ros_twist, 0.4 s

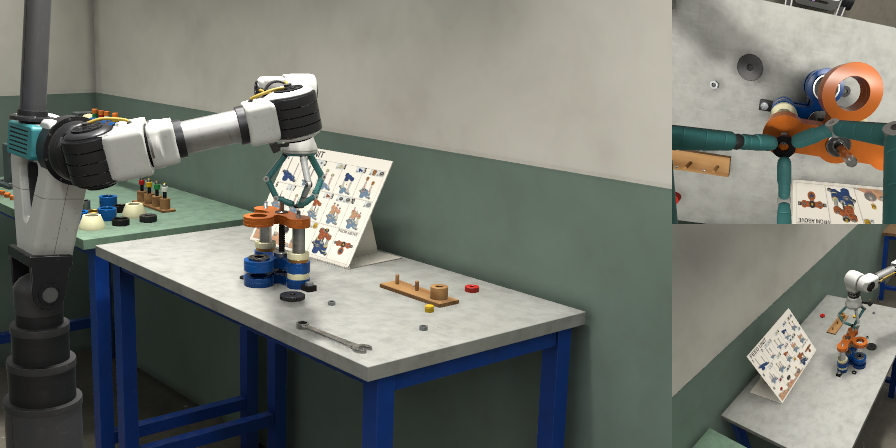R 605 -80 173, 0 1 -100, 33 95 0, 18, tips 0 -14 166, 15 8 167, -14 8 167. Base. Camera -711 -2015 644, 58 79 -21, 81 -59 1

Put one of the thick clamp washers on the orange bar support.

twist: {linear: {x: 0.001, y: 0.002, z: -0.040}, angular: {x: 0.00, y: 0.00, z: 0.00}}
gripper: {position: 0.004}
thumb: {thumb_x: 0.000, thumb_y: 0.000, thumb_z: 0.000}
index: {index_x: 0.000, index_y: 0.000, index_z: 0.000}
middle: {middle_x: 0.000, middle_y: 0.000, middle_z: 0.000}
cmd_vel: {linear: {x: 0.000, y: 0.000}, angular: {z: 0.000}}
